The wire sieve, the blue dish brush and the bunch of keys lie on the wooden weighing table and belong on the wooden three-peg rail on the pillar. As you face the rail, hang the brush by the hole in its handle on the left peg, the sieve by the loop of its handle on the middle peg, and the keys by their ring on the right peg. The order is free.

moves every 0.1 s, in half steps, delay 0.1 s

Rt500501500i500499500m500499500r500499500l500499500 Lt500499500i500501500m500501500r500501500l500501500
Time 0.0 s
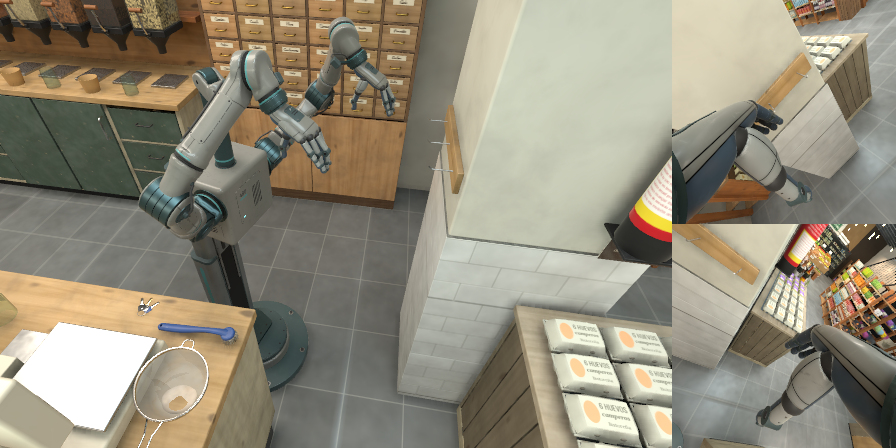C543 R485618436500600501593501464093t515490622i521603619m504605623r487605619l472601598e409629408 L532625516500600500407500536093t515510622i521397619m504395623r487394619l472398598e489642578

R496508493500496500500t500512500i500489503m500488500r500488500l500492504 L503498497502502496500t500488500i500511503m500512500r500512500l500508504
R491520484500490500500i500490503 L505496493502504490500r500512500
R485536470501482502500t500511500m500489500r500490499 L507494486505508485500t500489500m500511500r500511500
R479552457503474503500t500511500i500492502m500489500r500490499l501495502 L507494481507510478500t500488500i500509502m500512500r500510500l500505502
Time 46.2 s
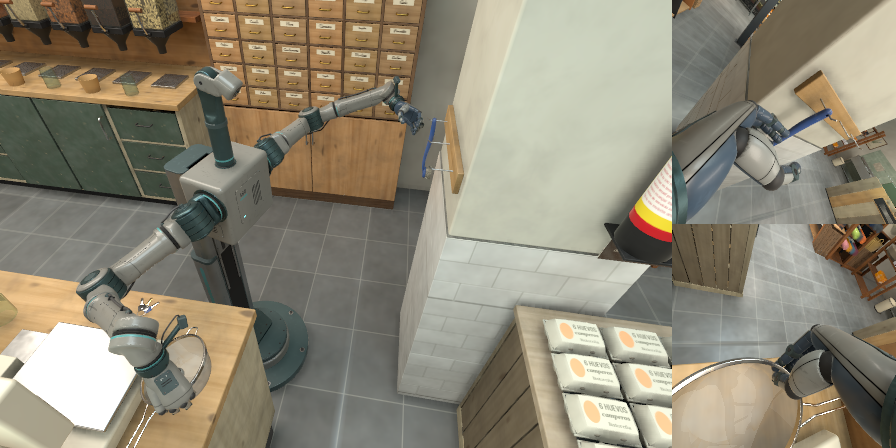C543 R420714339485596522566526430000t517541622i526551620m508552624r488548618l472550606e351696397 L575663566479508402404477518041t515481622i521425623m504425623r487424620l473422607e479682608

R559482548494486502500i494486494
R566480556492482502500
R573476567490480503500
R579474573490476503500i500487495r500501500
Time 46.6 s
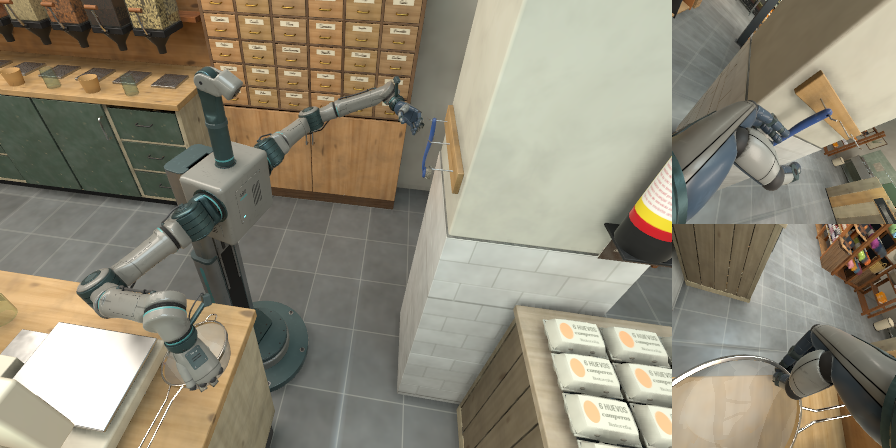C543 R433710350481597514574524437000t516541622i519552620m507551623r488547618l472550606e353694395 L575663566479508402404477518041t515481622i521425623m504425623r487424620l473422607e479682608

R582474579490474503500
R583476582492474500500
R580478584491474498500
R578478584491472498500
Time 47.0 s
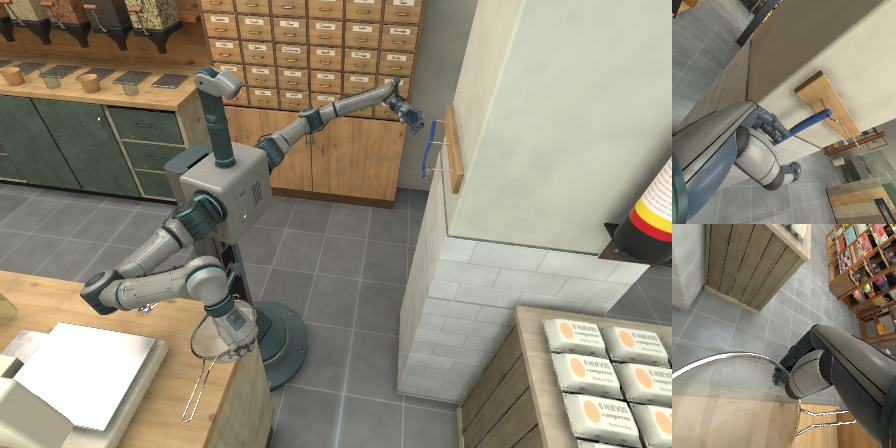C543 R450705367478598503584520450000t516541622i520552620m507551623r488548618l472550606e360689390 L575664566479508402404477518041t515481622i521425623m504425623r487424620l473422607e479682608

R576478585491470496500
R574480587491470496500
R572480588491472496500
R571480590492470494500
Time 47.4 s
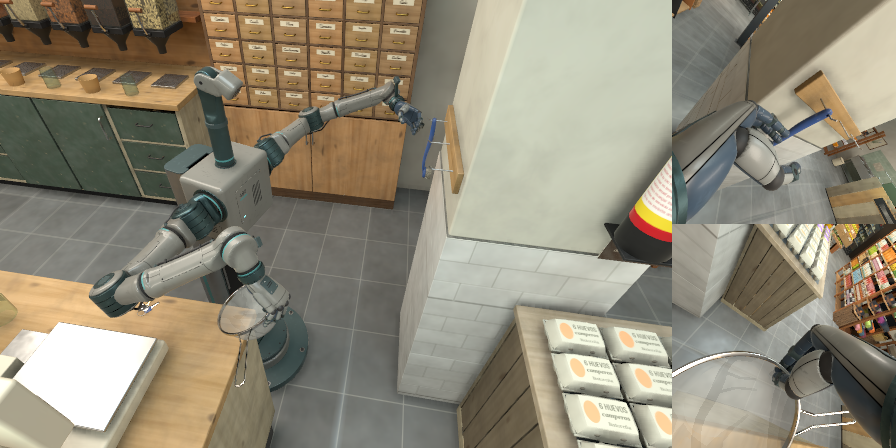C543 R465700385481598491594515468000t516541622i520552620m507551623r488548618l472550606e370683385 L575663566479508402404477518041t515481622i521425623m504425623r487424620l473422607e479682608

R569482591492470492500
R568482593492470492500
R568484593491468490500
R566484594491468490500
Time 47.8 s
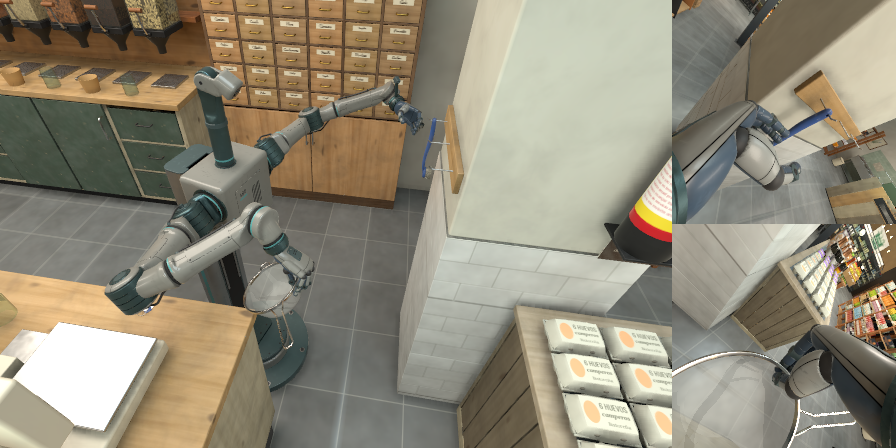C543 R482696408491597479599508492000t516541622i520552620m507551623r488548618l472550606e388674381 L575663566479508402404477518041t515481622i521425623m504425623r487424620l473422607e479682608

R562484595493470490500
R562484595492470488500e572470505
R560484595494468487500e573478509
R561486597494468485500e577480514
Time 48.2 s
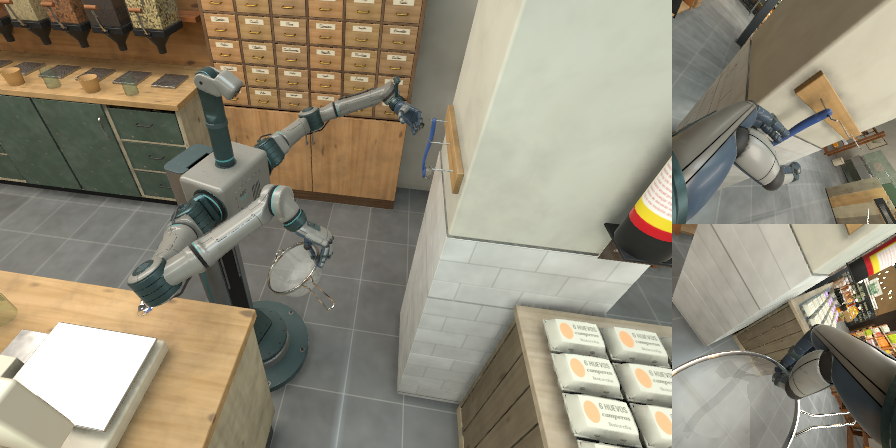C543 R494693426502596473599501512000t516541622i520552620m507551623r488548618l472550606e400668382 L575664566479508402404477518041t515481622i521425623m504425623r487424620l473422607e479682608

R560486593494470485500e573480517
R558486596493470483500e575482523
R559486598493470481500e574488525
R556486596495472481500e573492529
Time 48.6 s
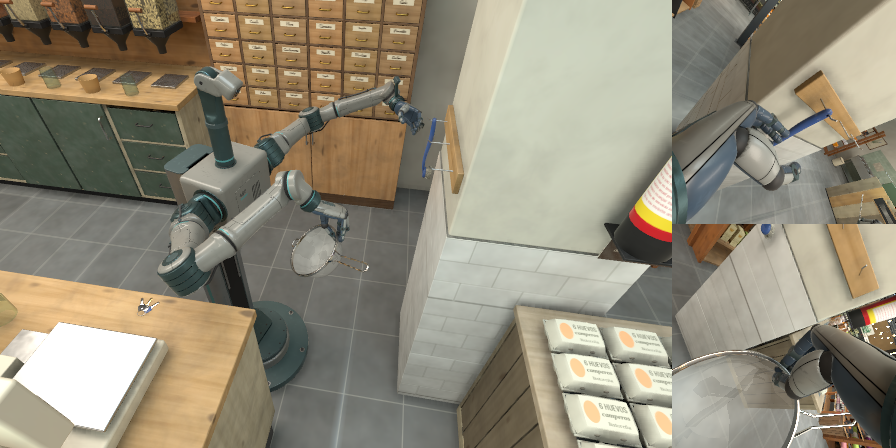C543 R507691446519594470594492534000t516541622i520552620m507551623r488548618l472550606e416663386 L575664566479508402404477518041t515481622i521425623m504425623r487424620l473422607e479682608

R556488596495472481500e571494532
R556488596494472479500e570498536
R556488594496474478500e567502539
R556488596495474476500e566506544
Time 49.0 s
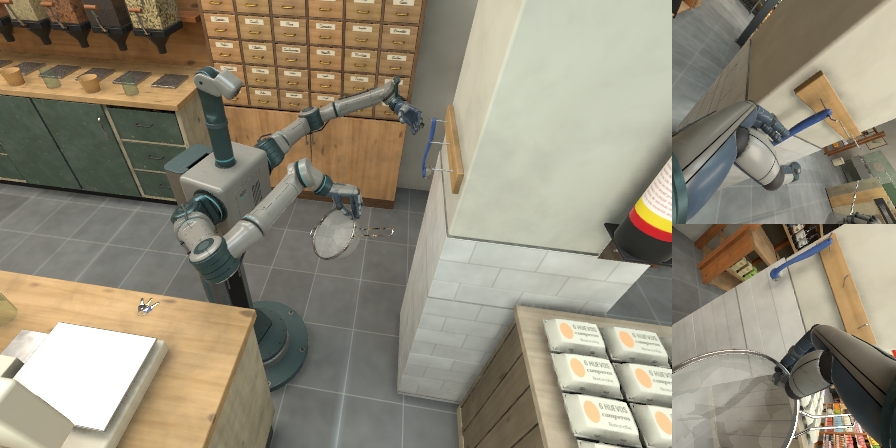C543 R519688468537589472583482553000t516541622i520552620m507551623r488548618l472550606e432661393 L575664566479508402404477518041t515481622i521425623m504425623r487424620l473422607e479682608

R554488597495474474500e563508547
R554490595495476474500e559512548
R556490594496478472500e558516552
R555490593496480472500e555516555
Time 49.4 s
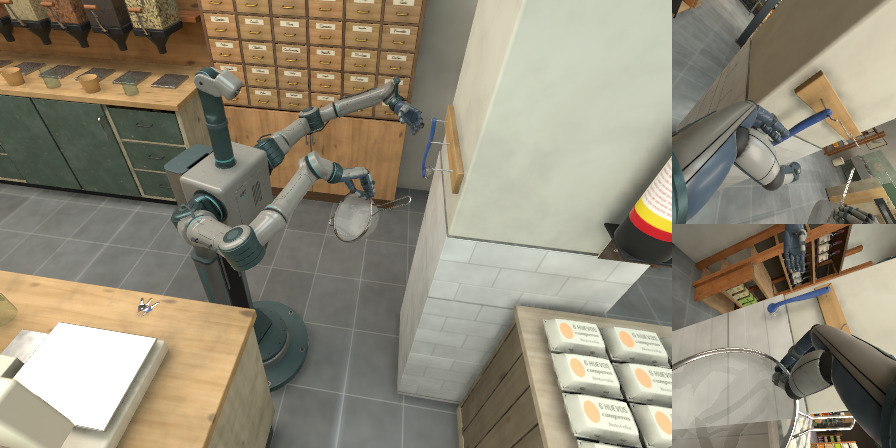C543 R531686489557580478568471568000t516540622i520552620m507550623r488548618l472550606e446663404 L575664566479508402404477518041t515481622i521425623m504425623r487424620l473422607e479682608

R553490591496482470500e551520556 L500500500
R551490585498484469500e547526555
R546492576499488473500e540524553
R541492565497490476500e533522549
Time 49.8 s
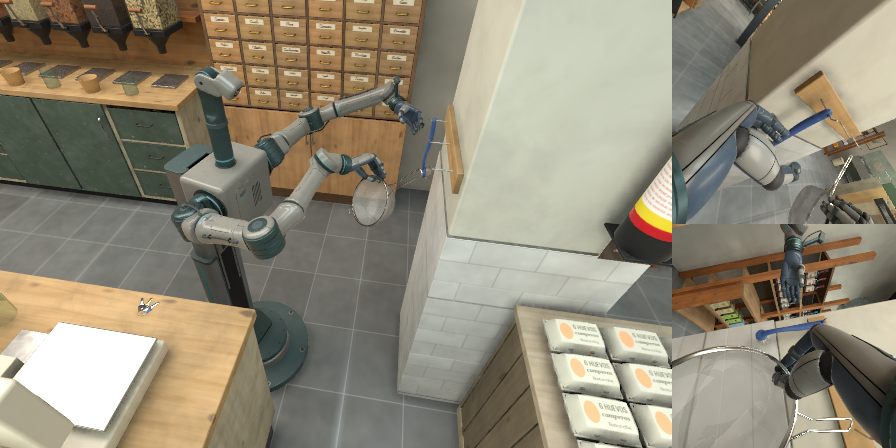C543 R542684510574566485551460576000t517540622i520552620m507550623r488548618l472550606e457666417 L575664566479508402404477518041t515481622i521425623m504425623r487424620l473422607e479682608

R533494551498494478500e524518541
R528494540499496482500e520520536
R521496529500496485500e513514523
R514498519499498490500e509510518
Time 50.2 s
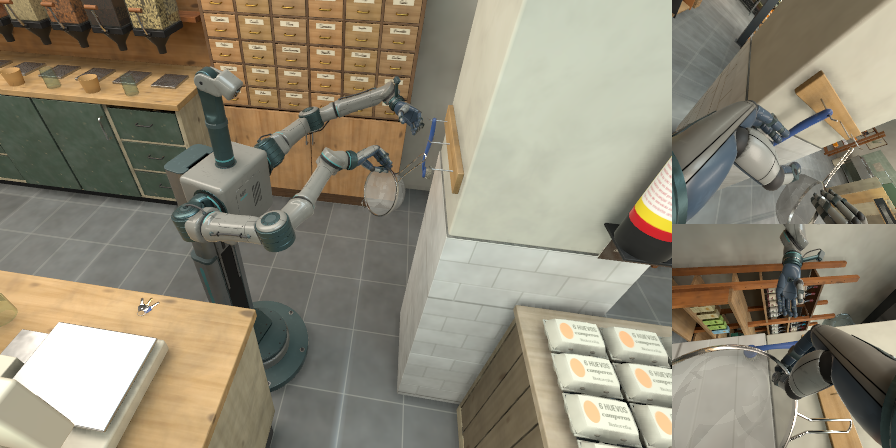C543 R549683522583554489541454579000t517540622i520552620m507550623r488548618l472550606e464671428 L575664566479508402404477518041t515481622i521425623m504425623r487424620l473422607e479682608

R508498508e504508507
Re501502502
hold
hold
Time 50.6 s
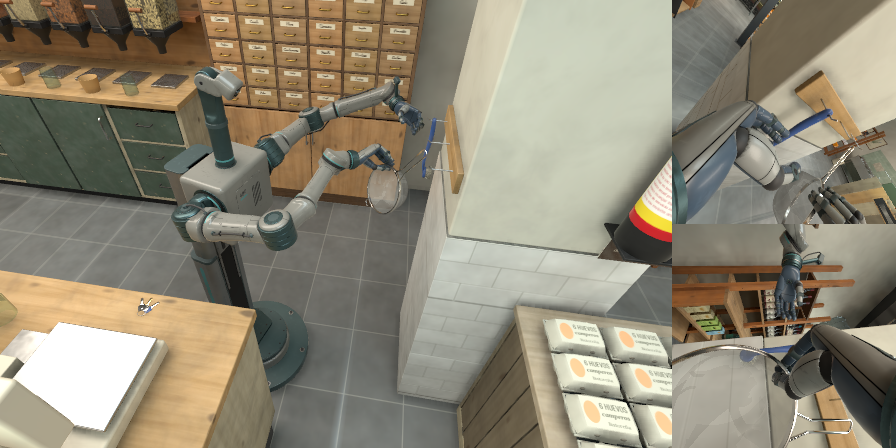C543 R550682523584552489540453579000t517540622i520552620m507550623r488548618l472550606e464672429 L575664566479508402404477518041t515481622i521425623m504425623r487424620l473422607e479682608

hold
Rt502529484m498490495
hold
R500500500495500497500m498489494
R501502502493502496500
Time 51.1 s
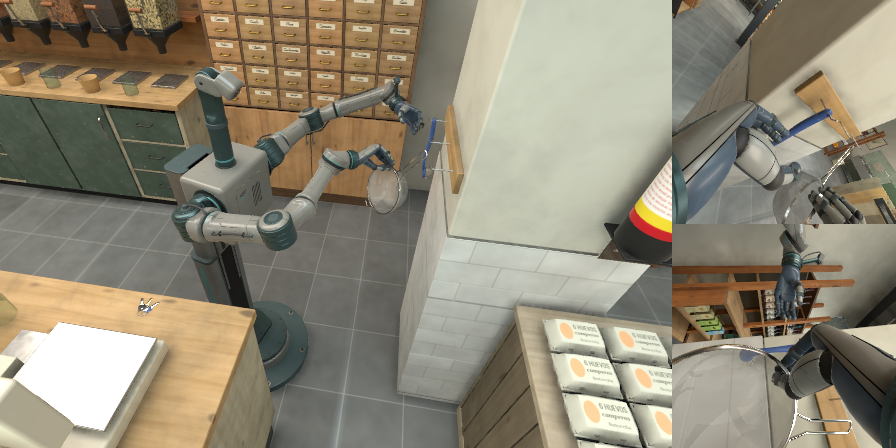C543 R551682523585552489540453579000t517540622i520552620m508550623r488548618l472550606e464672429 L575664566479508402404477518041t515481622i521425623m504425623r487424620l473422607e479682608

R503502503491502496500m499493496
R504500505489504497500t501530483i500486494m501505502
R503500503488504495500
R504502505486504494500t500529484i498486494m500499500
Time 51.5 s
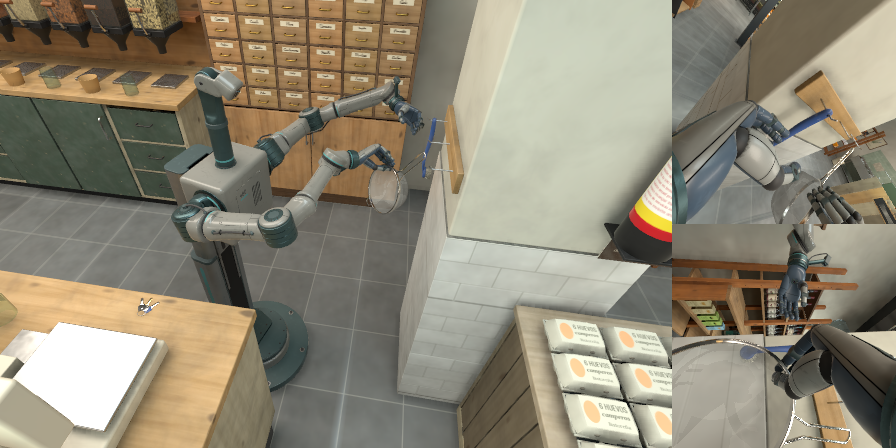C543 R551683523586549484540458581000t518541622i522554621m504548622r488548618l472550606e465670431 L575664566479508402404477518041t515481622i521425623m504425623r487424620l473422607e479682608

R505502505486504494500t498527485i495488496m501495498
R507502504486504496500t499526486i496486495m501493497
R509502504486504496500t501524486i499481492m501492496
R509502502486504494500
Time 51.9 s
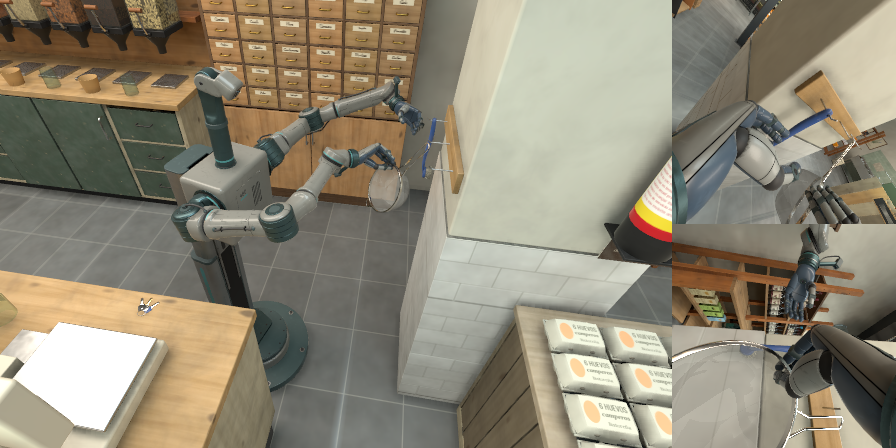C543 R553683524587543477540464584000t516544621i521556621m504552624r488548618l472550606e465669434 L575664566479508402404477518041t515481622i521425623m504425623r487424620l473422607e479682608

R511502501486504494500t499524487i498482493
R511502503486504496500t498526486i495486495m501495498
R511502503489504497500i497484494m501496498
R511502503491504496500i500481492
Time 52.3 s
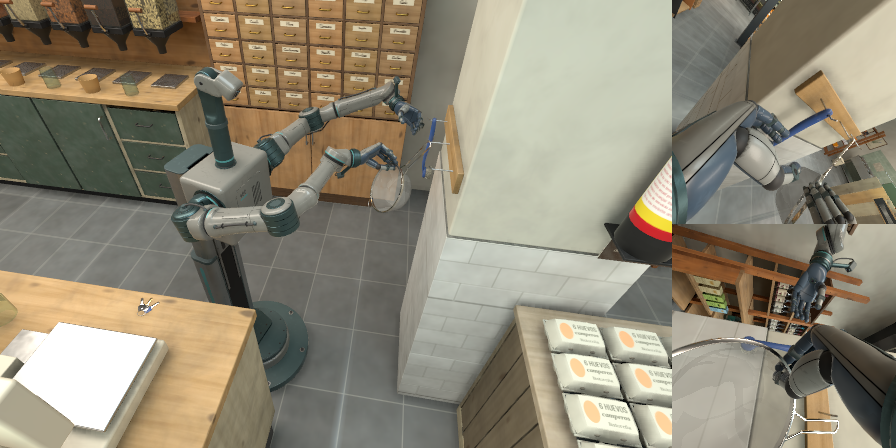C543 R555683524588537470542471586000t516543622i519555621m504550623r488548618l472550606e466667438 L575664566479508402404477518041t515481622i521425623m504425623r487424620l473422607e479682608

R511502501491504496500t498526485i498483493m500495497
R508502500491502496500i496486494
R504502501493500498500i498483493m500496498
R504500501495500497500t499525486i500480491
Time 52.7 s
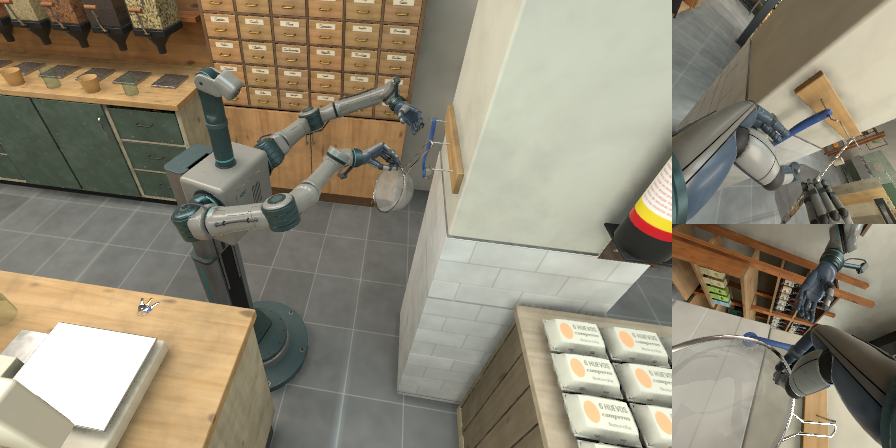C543 R557684524588532466543475587000t516543621i520556621m503550623r488548618l472550606e466666441 L575664566479508402404477518041t515481622i521425623m504425623r487424620l473422607e479682608

Rt498524487i498481492
hold
hold
R490498501
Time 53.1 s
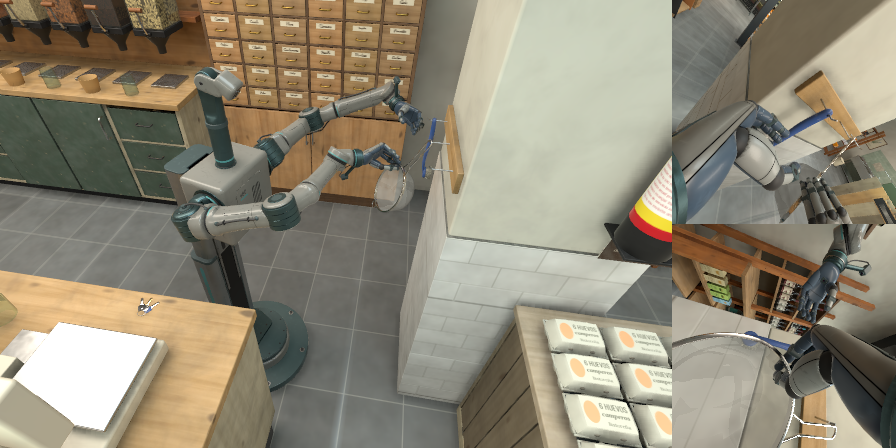C543 R558684524588531465543477587000t517543621i522556621m503550623r488548618l472550606e466666442 L575664566479508402404477518041t515481622i521425623m504425623r487424620l473422607e479682608

R482494503
R481490507
R484490511
R491490513
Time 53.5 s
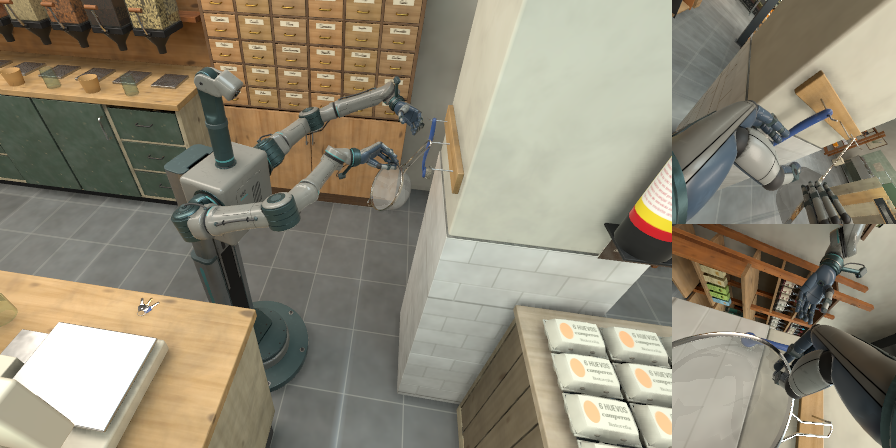C543 R555683525588531465543476587000t517543622i523556621m503550623r488548618l472550606e466665441 L575664566479508402404477518041t515481622i521425623m504425623r487424620l473422607e479682608

R500488515
R506490513t496524487
R505494509
R504496505
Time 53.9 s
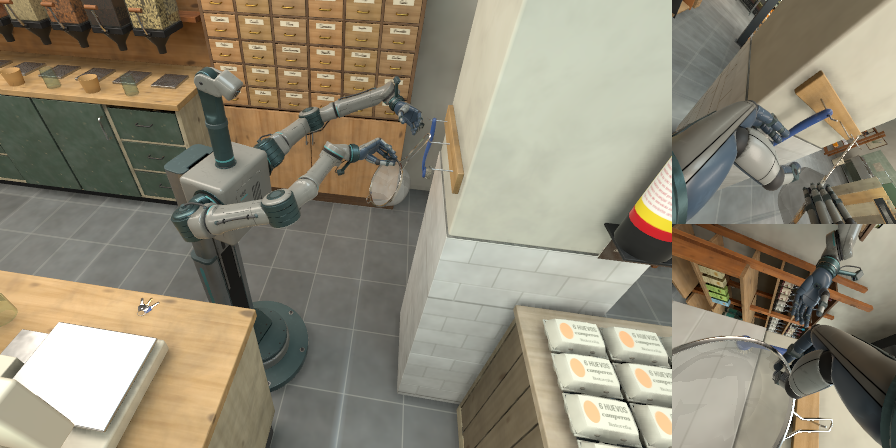C543 R555681528588531465543477587000t517543622i523555621m503550623r488548618l472550606e466664444 L575664566479508402404477518041t515481622i521425623m504425623r487424620l473422607e479682608

hold
hold
hold
R507500496
R515502494e504510501
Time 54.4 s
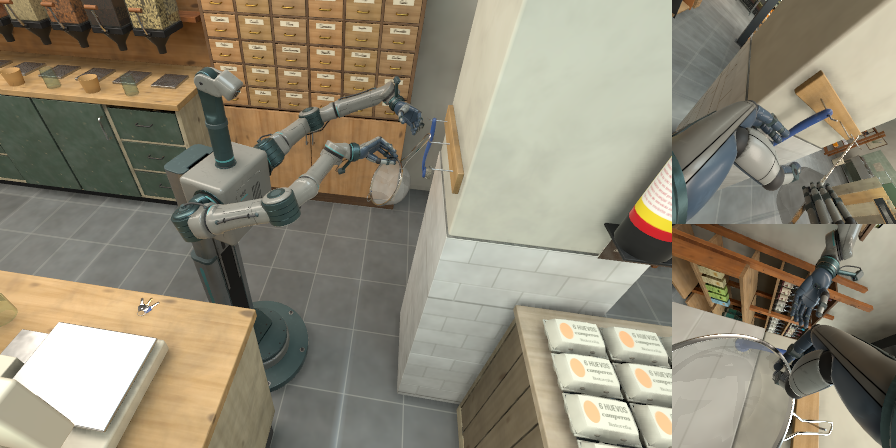C543 R555680528588531465543476587000t517543622i523555621m503550623r488548618l472550606e466664445 L575664566479508402404477518041t515481622i521425623m504425623r487424620l473422607e479682608

R519504495499502498500
R519504495t495524487i497481492
R519502495
R519502493498500499500i498480491
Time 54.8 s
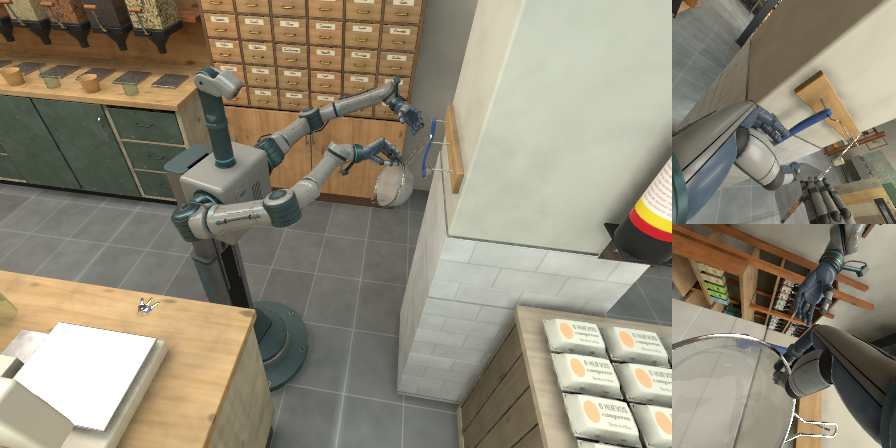C543 R559681527588530464543476587000t517543621i522556621m503550623r488548618l472550606e467666445 L575664566479508402404477518041t515481622i521425623m504425623r487424620l473422607e479682608

R517512495496500495500i499478491
R519520495497500490500
R518524497497500490500
R518524497495502491500t496524487i498481492
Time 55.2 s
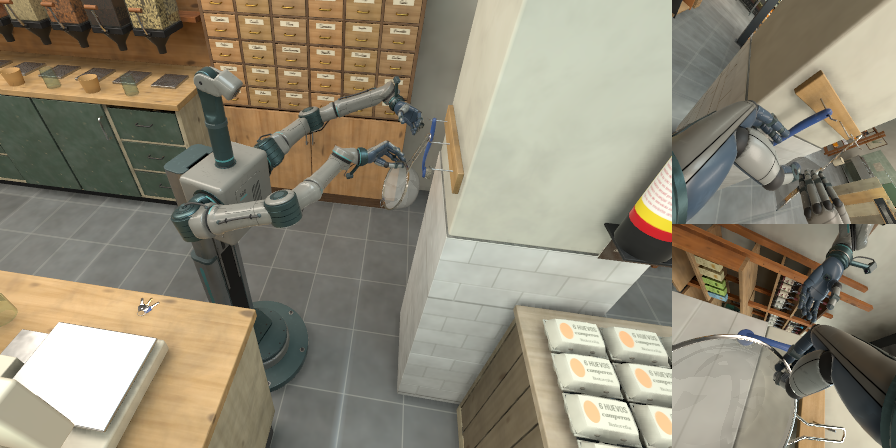C543 R563683526589526463543475587000t516542622i522555621m503550623r488548618l472550606e467668446 L575664566479508402404477518041t515481622i521425623m504425623r487424620l473422607e479682608

R517524495495502489500
R517522495495500489500
R517516495495500491500i499480491m501495498
R515512496495500491500
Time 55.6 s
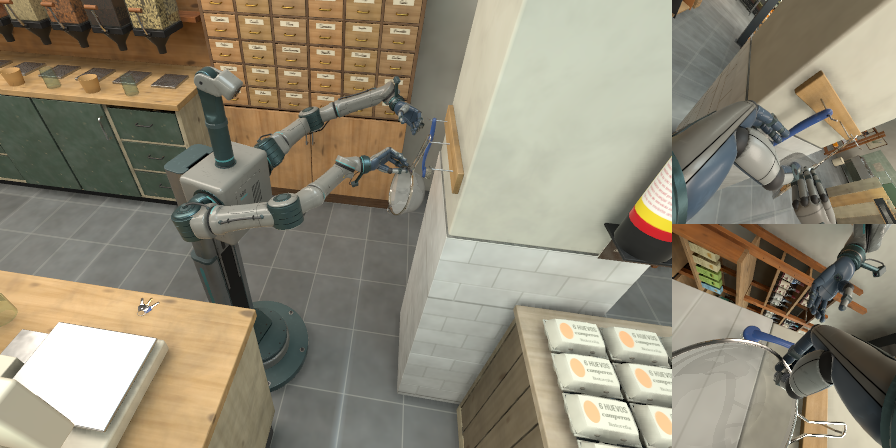C543 R567688525591518462542475587000t515542622i520555621m503551623r488548618l472550606e468672448 L575664566479508402404477518041t515481622i521425623m504425623r487424620l473422607e479682608

R513510496495502491500
R513508496495500489500e501502512
R513510496495500489500e497482518
R512508497495500491500e497472528
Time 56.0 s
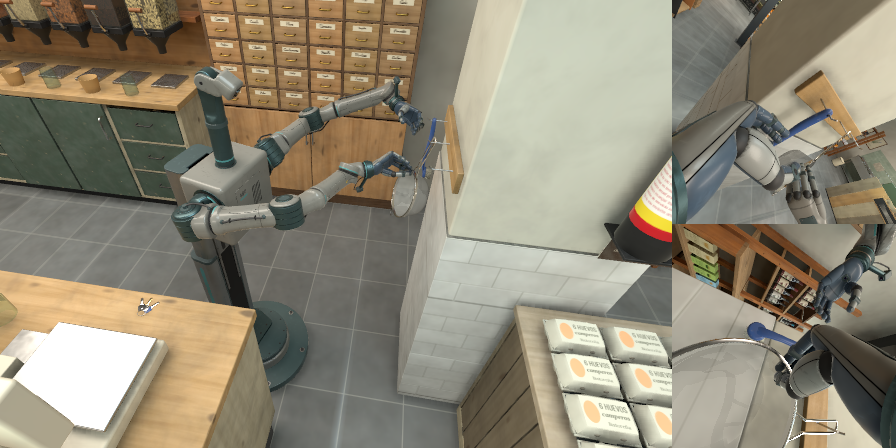C543 R571690524591510461540474588000t514542622i520555621m503551624r488548618l472550606e469674450 L575664566479508402404477518041t515481622i521425623m504425623r487424620l473422607e479682608

R508502498e497478519
R502500499499500498500e498490509
Re501500502
hold
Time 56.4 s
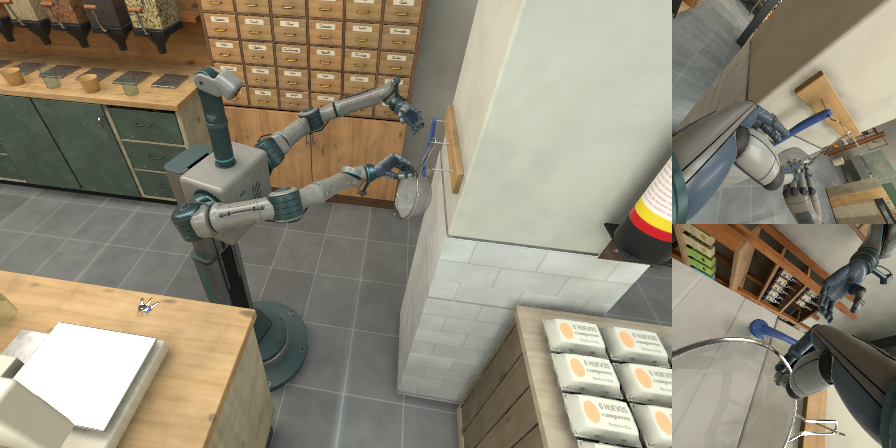C543 R573691523592505461539474588000t514542622i520555621m503551624r488548618l472550606e468670454 L575664566479508402404477518041t515481622i521425623m504425623r487424620l473422607e479682608

Rt496523488i499479491m501494497
hold
Rt497518491i499484493m501495497
Rt499507497i499495498m500499499
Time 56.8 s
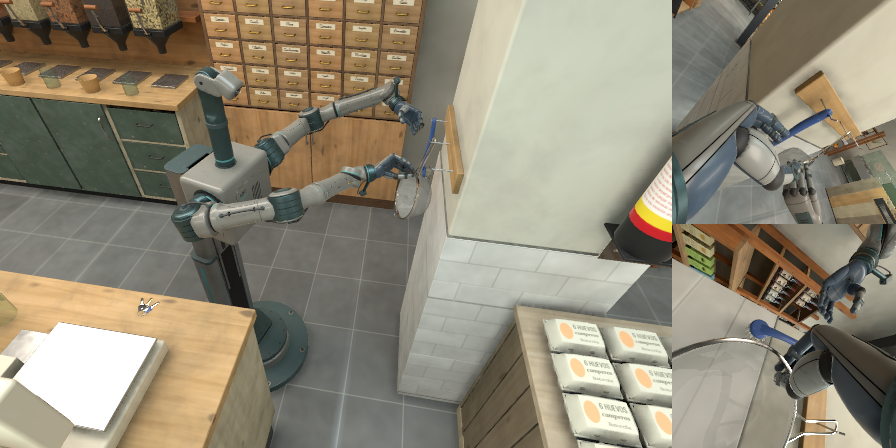C543 R572691523592505461539474588000t514542622i521554621m504551623r488548618l472550606e468670454 L575664566479508402404477518041t515481622i521425623m504425623r487424620l473422607e479682608

Rt500499499i500502500m500501500r500501500l500501500
Rt501497500i501503501m500503500r500504500l500503501
Rt500496500i500504501m500505500r500506500l500505501
Rt500484500i501517501m500521501r499521502l500520501
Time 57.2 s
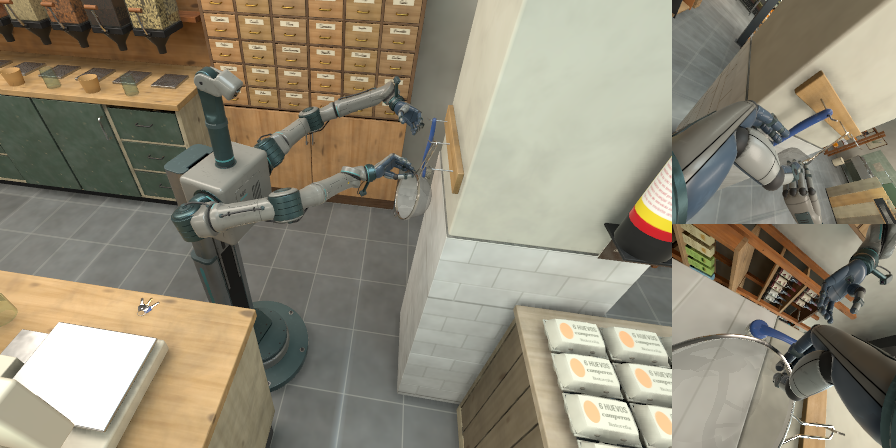C543 R572691523592505461539474588001t515539622i520558622m504553623r488550618l472552607e468670454 L575664566479508402404477518041t515481622i521425623m504425623r487424620l473422607e479682608

Rt500483500i501517501m500517500r500517501l500521501
Rt500487500i501510500m500512499r500511501
Rt500495500m500504498r500507500l501507499
Rm500502499
